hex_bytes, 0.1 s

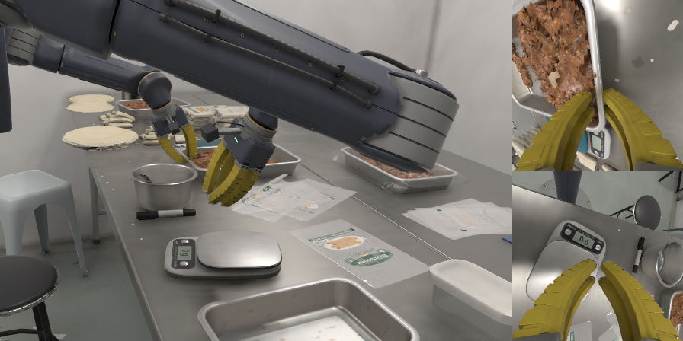R -58 362 921, -45 89 11, -41 -32 86, 7. L -177 446 1429, 39 91 18, -82 42 -38, 12. Camera 1243, 2 31 95, 100 -5 0

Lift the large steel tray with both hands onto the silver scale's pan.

73D903834798789820D3D7FF801800800800800FFD
